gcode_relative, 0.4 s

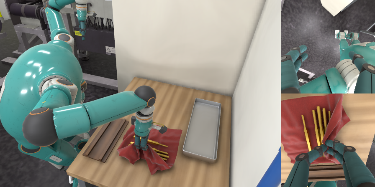R 361 -452 943, 0 0 -100, -59 -81 0, 0, tips 0 -10 145, 12 1 146, -12 2 146. L 197 328 1101, -10 -1 -99, -1 -100 1, 106, tips 0 62 145, 12 -61 146, -12 -61 146. Base. Camera 209 -950 1583, 21 77 -60, 97 -26 1

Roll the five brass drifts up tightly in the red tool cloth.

T1 G91 G1 X27.0 Y35.1 Z-1.7
T2 G91 G1 X0.0 Y0.0 Z0.0 A0.0 B0.0 C0.0 S106.9
